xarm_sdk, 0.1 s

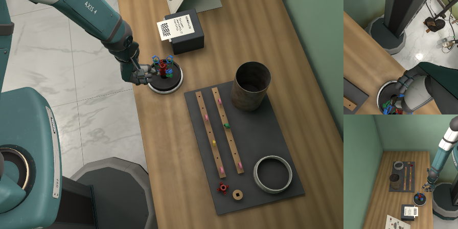R 393 271 127, 67 4 -74, -74 8 -66, 19, tips 15 30 124, 24 64 125, 6 64 125. Base. Camera 418 -187 945, 1 36 -93, 97 -22 -8
arm.set_servo_cartesian([392.9, 270.7, 126.6, -138.3, 4.8, -91.9])
arm.set_gripper_position(169)
arm.move_thumb(15.2, 29.6, 124.3)
arm.move_index(23.6, 63.6, 125.2)
arm.move_middle(6.4, 63.8, 125.2)
base.move(0.0, 0.0, 0.0)

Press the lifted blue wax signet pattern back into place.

arm.set_servo_cartesian([390.1, 275.6, 123.2, -139.5, 2.5, -82.5])
arm.move_thumb(15.0, 30.2, 124.5)
arm.move_index(23.8, 63.3, 125.2)
arm.move_middle(6.4, 63.3, 125.6)
base.move(-0.1, 0.0, 0.0)
